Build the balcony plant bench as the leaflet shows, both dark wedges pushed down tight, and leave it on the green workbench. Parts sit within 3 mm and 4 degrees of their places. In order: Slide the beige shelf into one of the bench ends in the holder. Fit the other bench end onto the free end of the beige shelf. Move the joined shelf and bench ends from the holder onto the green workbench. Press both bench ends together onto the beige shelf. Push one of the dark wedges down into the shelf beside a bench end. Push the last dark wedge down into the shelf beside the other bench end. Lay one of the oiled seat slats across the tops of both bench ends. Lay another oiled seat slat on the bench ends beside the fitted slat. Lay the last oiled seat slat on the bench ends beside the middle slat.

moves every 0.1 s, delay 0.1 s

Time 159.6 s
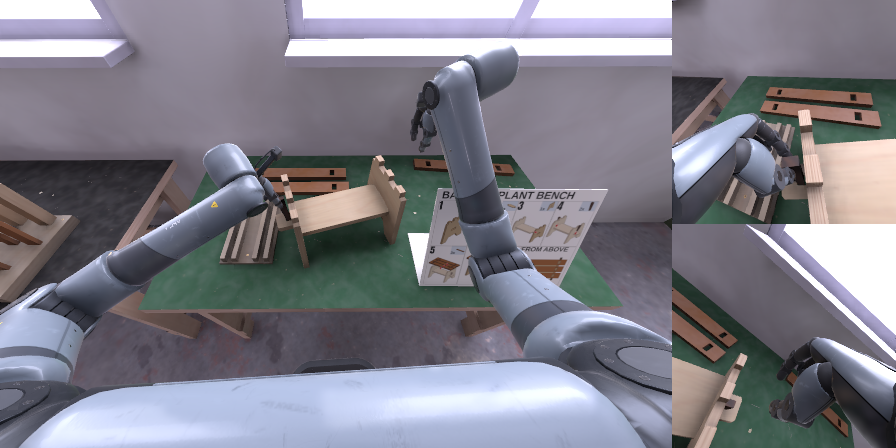C554 R553585381500600500494500600016t516524624i525569625m506544575r487540567e575597294 L456618355541591504560476424001t516466623i524442625m506455564r486457557e391588268

L502501497
hold
hold
hold
L501503498503500501500
L502506495505500502500
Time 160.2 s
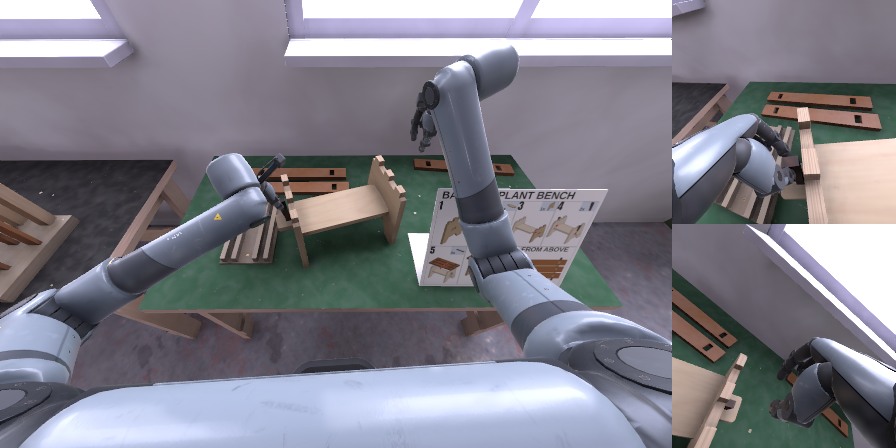C554 R553585381500600500494500600016t516524624i525569625m506544575r487540567e575597294 L457619354539592507561480423001t516466623i524442625m506455564r486457557e391589267

L503509494505500503500
L503510496505500503500
L503511498504500502500
L503512498503500502500
L502510498
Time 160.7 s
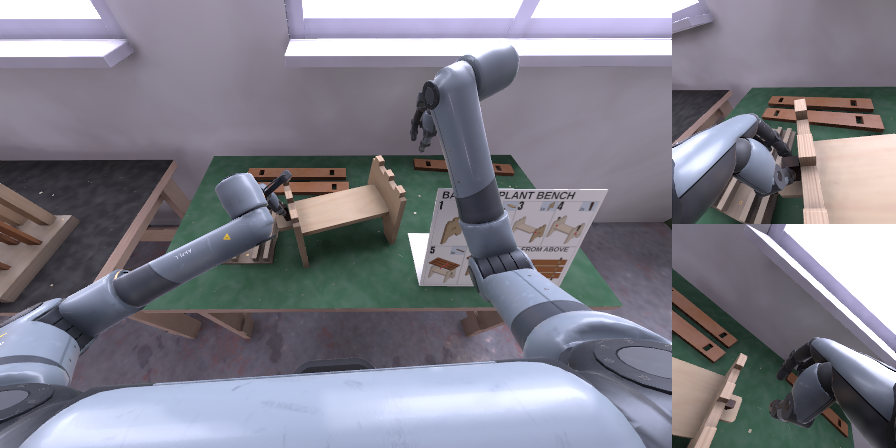C554 R553585381500600500494500600016t516524624i525569625m506544575r487540567e575597294 L458624352535592515561489422001t516466623i524442625m506455564r486457557e391591264

L501508499t506483494i499518492
L501504499t502494498i499506498
Lt500501500i500499500
Lt500501500i500499500
L500501499
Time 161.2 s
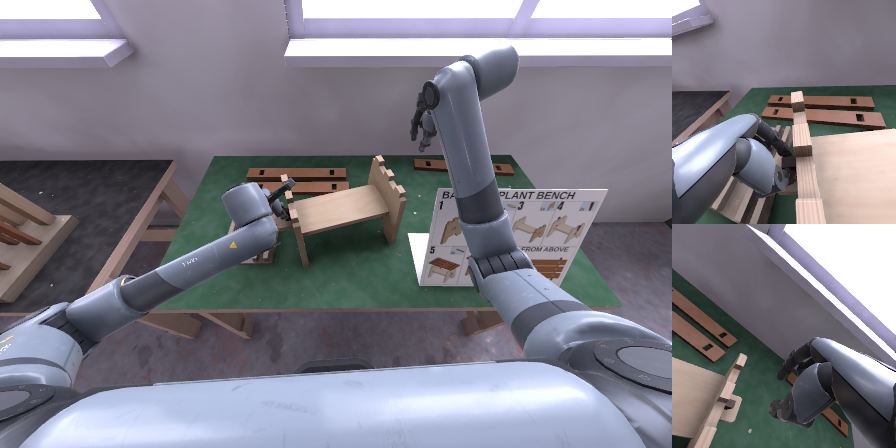C554 R553585381500600500494500600016t516524624i525569625m506544575r487540567e575597294 L459627352534593516561491422003t516467623i525440625m506455564r486457557e392592263

L500500498t500501500i500500499
L501500497t500503500i500498500e498497501
L501500497t501507500i501494499m500501504r500502504
L501500497i501494499m500500506r500502506
Li500495499m500500506r500502507
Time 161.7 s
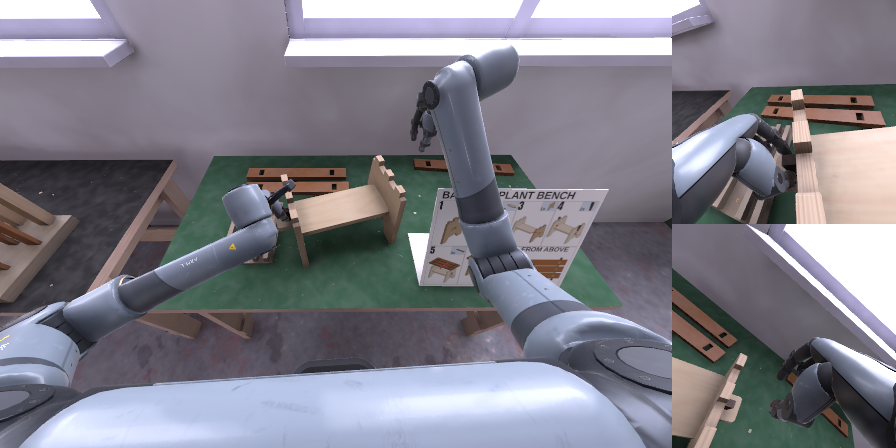C554 R553585381500600500494500600016t516524624i525569625m506544575r487540567e575597294 L459627351534593516561491422011t517472623i525434625m506456566r487458559e391591263

L500499499i500498500m500500506r500501505
L497496502i500501501m500501505r500501504
L495492504r500500502
L496485503m500500502
L498481499500501498500
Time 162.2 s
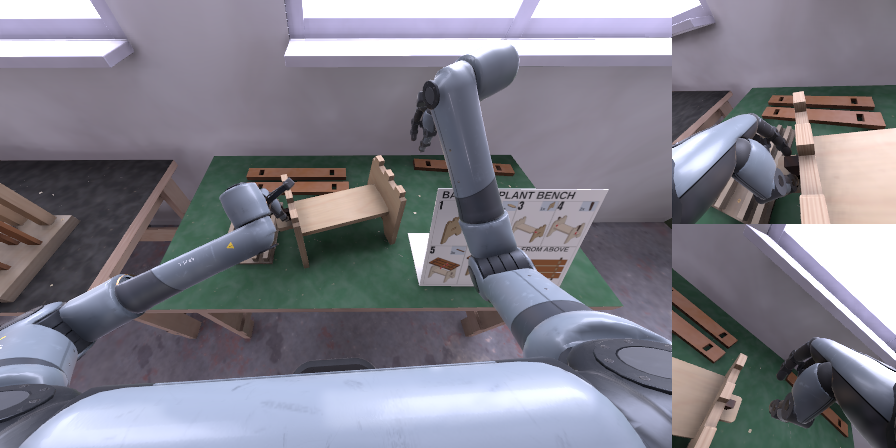C554 R553585381500600500494500600016t516524624i525569625m506544575r487540567e575597294 L458625351534593516561490422014t517474623i525432625m506457574r487460566e390590263

L502485493501503494500
L507494489502505490500
L507499490501505490500
L504502493501504492500
L502505497
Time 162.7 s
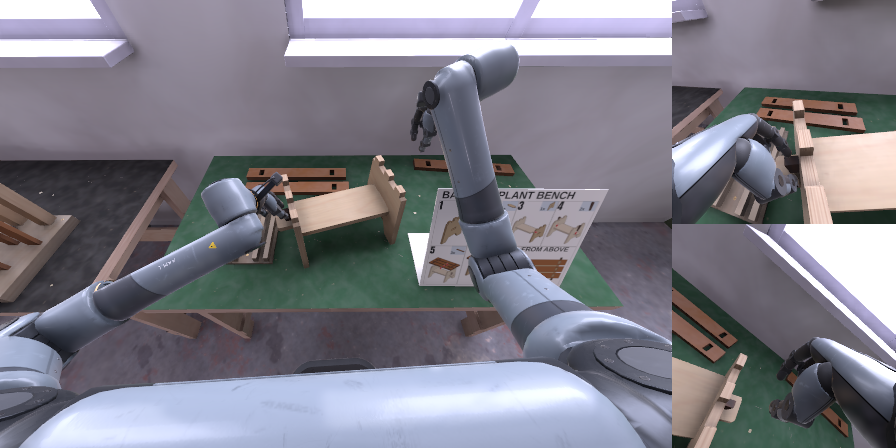C554 R553585381500600500494500600016t516524624i525569625m506544575r487540567e575597295 L461619348547587515554485418014t517474623i525433625m506456575r487460566e387590257

L501507499
hold
L500501499
L497494498500500499500
L492488498500500496500
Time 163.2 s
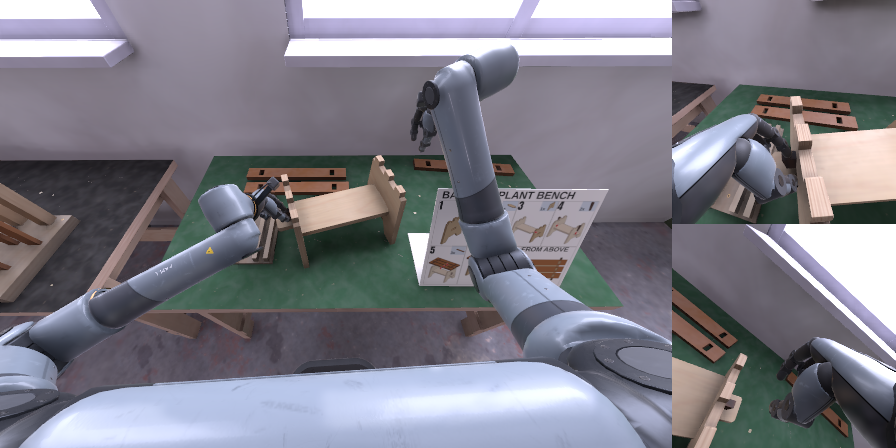C554 R553585381500600500494500600016t516524624i525569625m506544575r487540567e575597294 L461621347549586515553484417014t517474623i525433625m506456575r487460566e387590255

L486491497502500491500e487490480
L482499495504500487500e485490467
L478503494505500484500
L478503494506500483500
L478504495506500483500
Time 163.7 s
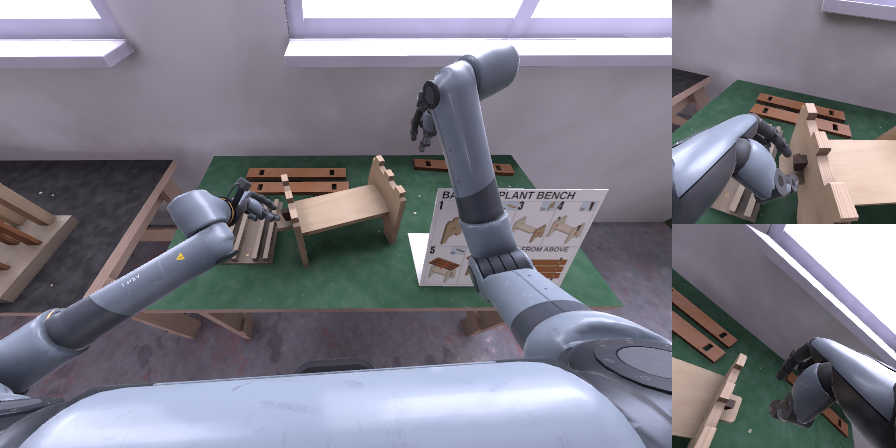C554 R553585381500600500494500600016t516524624i525569625m506544575r487540567e575597294 L453618345566572519549478416014t517474623i525433625m506456575r487460566e381586238

L479504495505500484500
L481504495504500486500
L485503496504500488500
L491502498
hold
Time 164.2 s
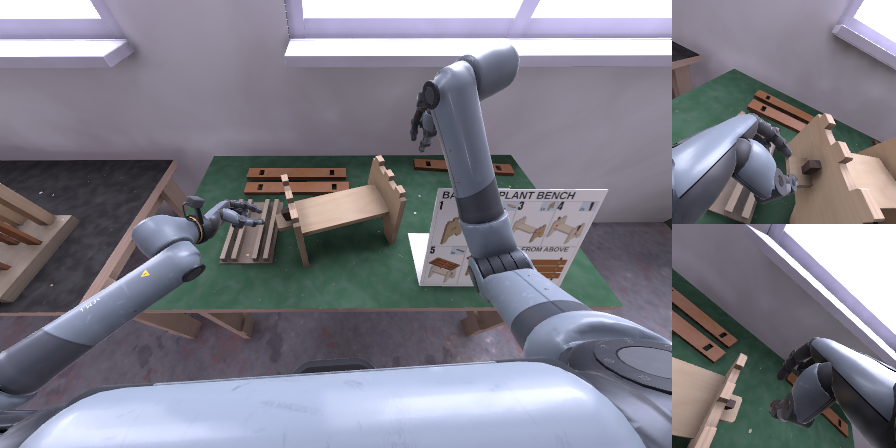C554 R553585381500600500494500600016t516524624i525569625m506544575r487540567e575597294 L444619343582551525543473414014t517474623i525433625m506456575r487460566e379582227

L500500500500500500500
L501500500
hold
hold
L498492506500502505500
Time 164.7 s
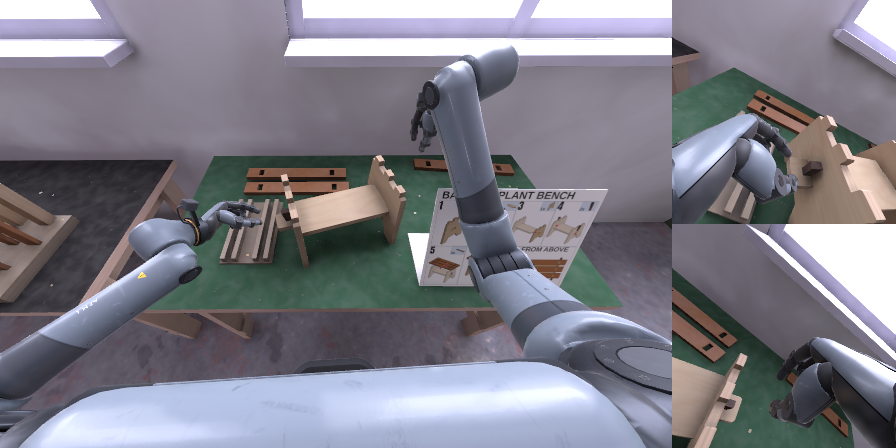C554 R553585381500600500494500600016t516524624i525569625m506544575r487540567e575597294 L444619343583551525543473414014t517474623i525433625m506456575r487460566e379582226

L495485513499505511500
L494481516499507515500
L493480517499508516500
L492479517500508517500
L492479516500507517500
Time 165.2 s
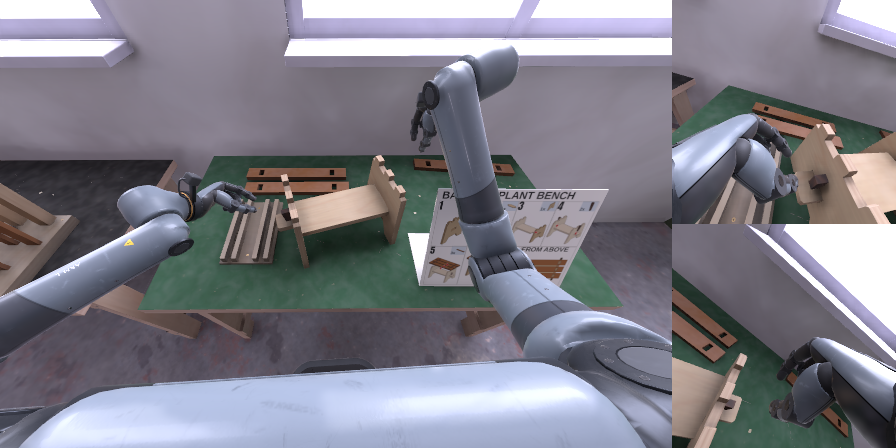C554 R553585381500600500494500600016t516524624i525569625m506544575r487540567e575597294 L440611350569571515537483409014t517474623i525433625m506456575r487460566e373568240

L493479516500507516500
L494479517499508516500
L493480517499508517500
L493480517500507517500
L494479517500507516500
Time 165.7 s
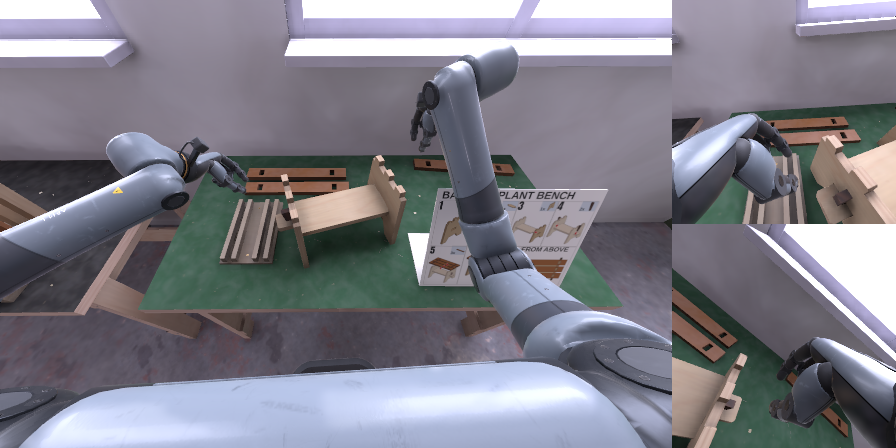C554 R553585381500600500494500600016t516524624i525569625m506544575r487540567e575597294 L435601359545589506528492404014t517474623i525433625m506456575r487460566e374561253

L494480516500508516500
L494480516500508516500
L494481516499507516500
L494481516499507516500
L495481516500507516500
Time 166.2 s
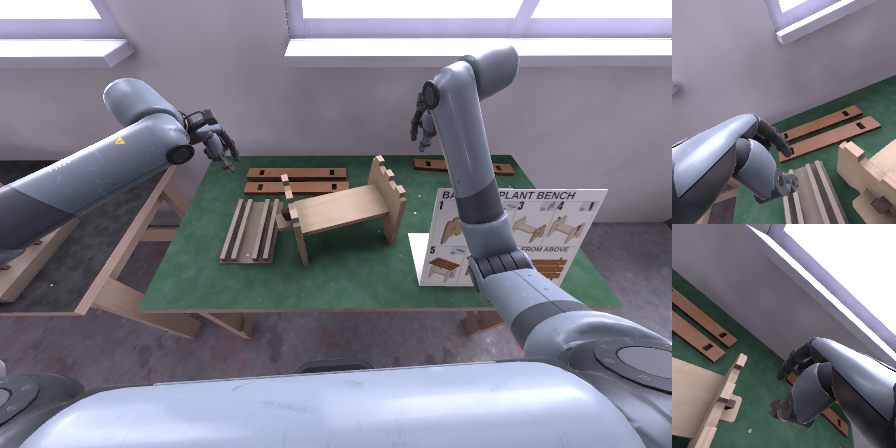C554 R553585381500600500494500600016t516524624i525569625m506544575r487540567e575597294 L430591368518598500515497401014t517474623i525433625m506456575r487460566e378557267

L495483514500507514500
L496486510500505511500
L498492505500503507500
hold
hold
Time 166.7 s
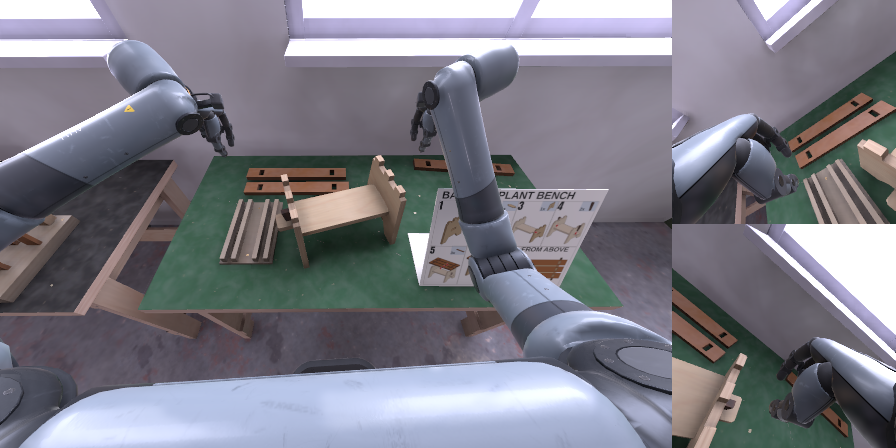C554 R553585381500600500494500600016t516524624i525569625m506544575r487540567e575597294 L427585372500600498508498400014t517474623i525433625m506456575r487460566e381555274

hold
L500500500
B501500499
B509500489
B522499472
R502502503 L502502504 B533499454
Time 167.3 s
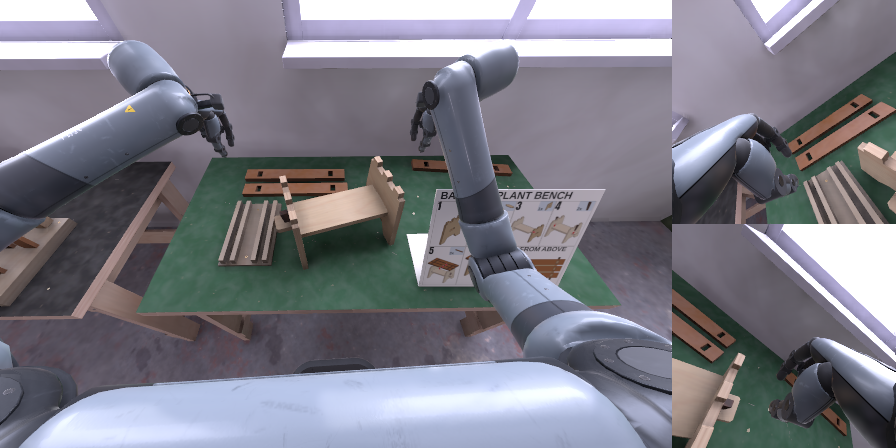C554 R553584382500600501494499600016t516524624i525569625m506544575r487540567e576597297 L428584373501600499508499400014t517474623i525433625m506456575r487460566e381555276

B537498449
B533499456
B521499473
hold
R496493490 L496495489
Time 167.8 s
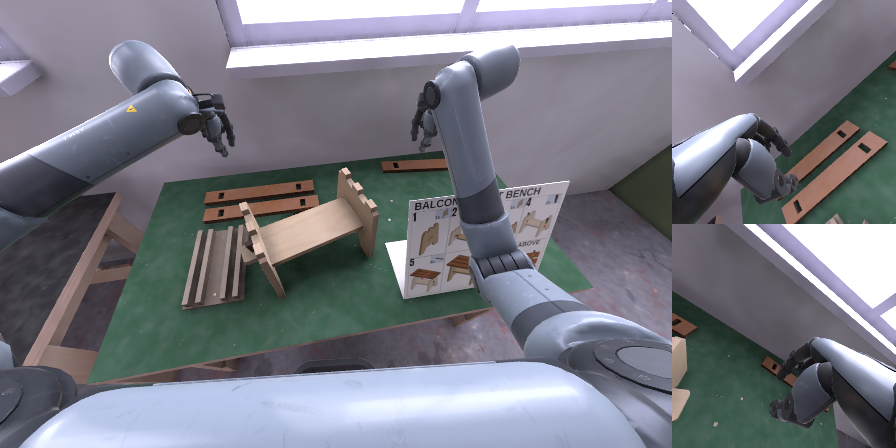C555 R553586380500600499494501600016t516524624i525569625m506544575r487540567e575597290 L428586371500600497508497400014t517474623i525433625m506456575r487460566e380555270

R496494490
hold
hold
hold
hold
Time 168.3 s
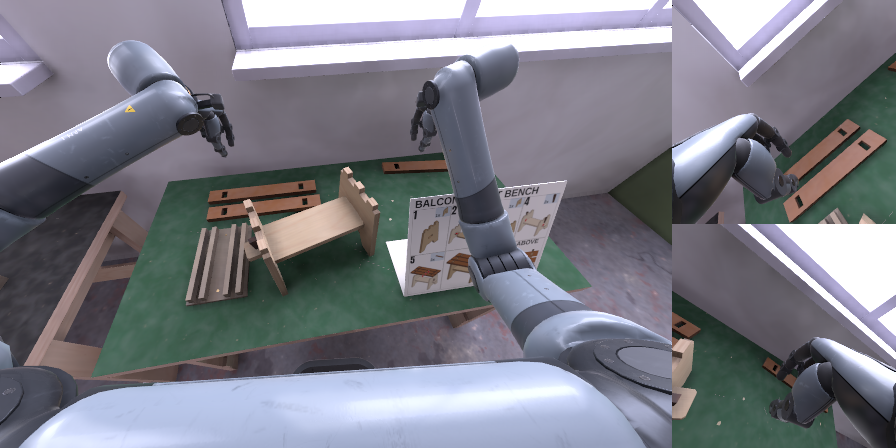C555 R553585381500600500494500600016t516524624i525569625m506544575r487540567e575596293 L427585372501600498508498400014t517474623i525433625m506456575r487460566e381555273

hold
hold
hold
L492513503500499500500t500506500i501495500
L482526505500497500500t500511500i501489500
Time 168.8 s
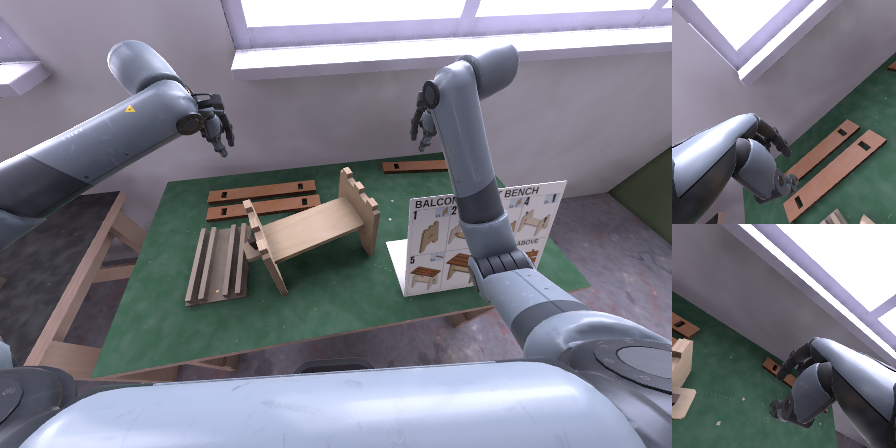C554 R553585381500600500494500600016t516524624i525569625m506544575r487540567e575597295 L426587373501600499508499400016t517476623i525432625m506456575r487460566e380556273

L474535503500496500500t500515500i502485500
L470536502500496500500t500517500i502483500
L470538502500496500500t500518500i502483500
L472539503500495500500t500514500i501488500
L472540504501495500500
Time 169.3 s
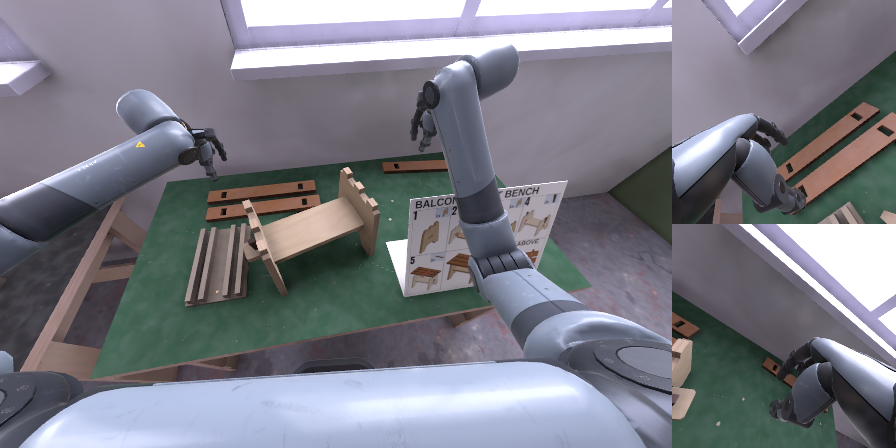C554 R553585381500600500494500600016t516524624i525569625m506544575r487540567e575597295 L411607374501600498516498401053t517501623i528406625m506456575r487460566e379561268

L471539504501496500500i500498500
L470539503500496500500
L471538503500495500500e502511497
L471539503501495500500e503512500
L471539503501496500500e504514500
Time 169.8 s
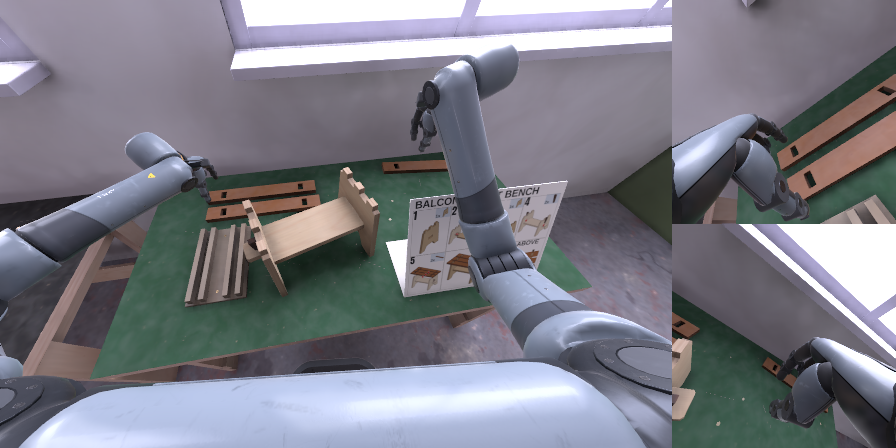C554 R553585381500600500494500600016t516524624i525569625m506544575r487540567e575597294 L395628376501600499524498403057t517504623i528404625m506456575r487460566e380568265

L472538503501496500500e505514501
L473536503500496501500
L478529502500496501500
L483522502501497500500
L491511501
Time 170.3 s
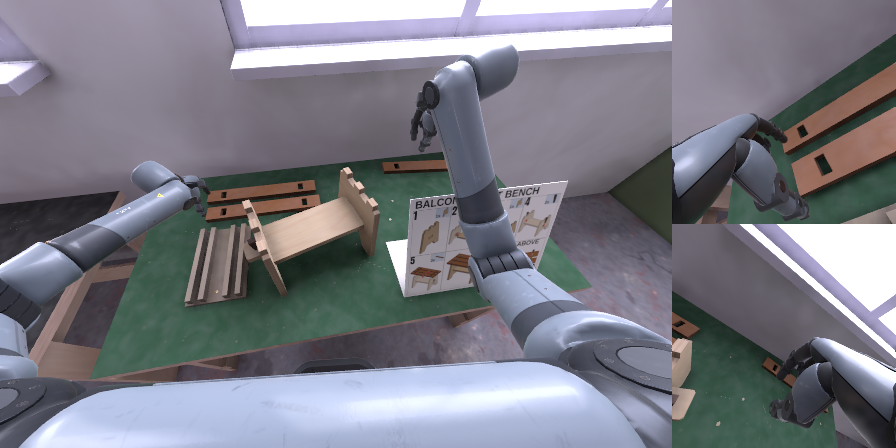C554 R553585381500600500494500600016t516524624i525569625m506544575r487540567e575597294 L382645377501600499531499405057t517504623i528404625m506456575r487460566e383575267

hold
hold
hold
L500500500
L500507501t500498500
L500519502t500493501i500505501m500500499
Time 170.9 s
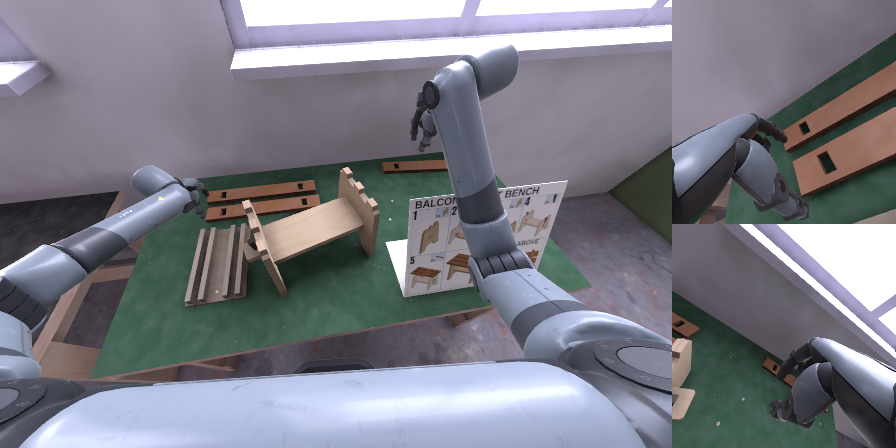C554 R553585381500600500494500600016t516524624i525569625m506544575r487540567e575597294 L382647377501600499531499405057t517503623i528404625m506456575r487460566e383576267

L500526502t500497500i500501500m500500501
L500524501t500496500i500503499m500500501
L499520501501500501500
L499518500i500503500
L500514499t500493501i500506501m500500498
